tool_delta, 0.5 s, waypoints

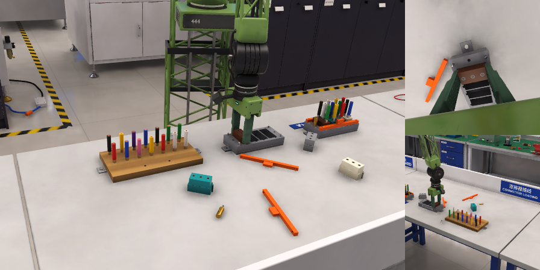R 146 550 1057, 1 100 1, -45 0 89, 51. Base. Camera 583, 3 46 89, 100 -6 0

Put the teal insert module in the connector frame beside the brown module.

R500500498500500500511 B500500500
